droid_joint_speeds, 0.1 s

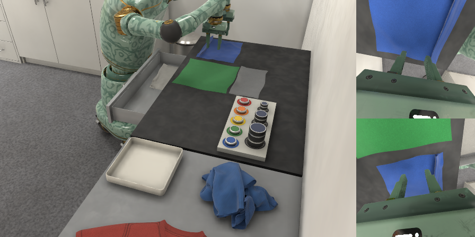R joints 123 31 -84 99 -124 123 -63, 571 -120 840, 0 -1 -100, -100 -1 0, 44. L joints 124 20 -86 94 140 -120 26, 570 58 839, 1 1 -100, -100 -1 -1, 44. Torso joints 81. Base. Camera 917 -1603 1553, -27 75 -61, 94 34 0

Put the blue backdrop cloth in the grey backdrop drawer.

[-0.26, 0.04, -0.02, 0.21, -0.13, -0.19, 0.25, 0.60, -0.35, 0.06, 0.14, 0.21, -0.30, -0.04, 0.16, 0.60, -0.011, 0.000, 0.000, 0.00]
